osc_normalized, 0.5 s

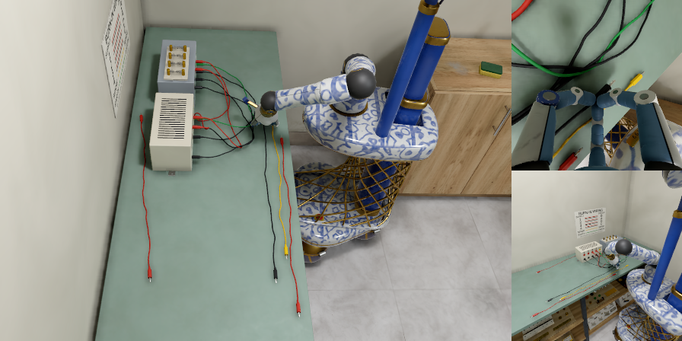R 386 85 21, 5 -52 -85, -81 -51 27, 3, tips 0 -11 132, 8 5 129, -8 6 133. Base. Camera 437 1528 1397, -2 -65 -76, -100 -6 7

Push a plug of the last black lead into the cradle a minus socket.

[-0.005, 0.059, 0.242, 0.004, -0.002, 0.001, 1.00, 0.000, 0.009, -0.002, -0.007, -0.003, 0.007, 0.009, -0.006, -0.003, 0.000, 0.000, 0.000]
